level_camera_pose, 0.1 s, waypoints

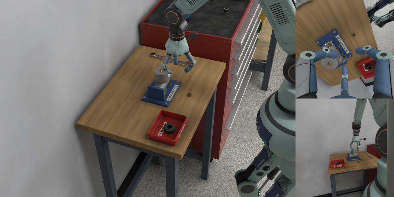R 72 919 1228, 0 100 2, 10 2 -99, 53, tips 0 -26 133, 34 19 140, -34 20 140. Base. Camera 1054, -3 66 75, 100 5 0
R518730557500600502510502401053t500500500i500500500m500500500 B500500500

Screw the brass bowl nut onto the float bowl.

R528748554501600502510502401037t500503499i490494493m511493493 B501500500
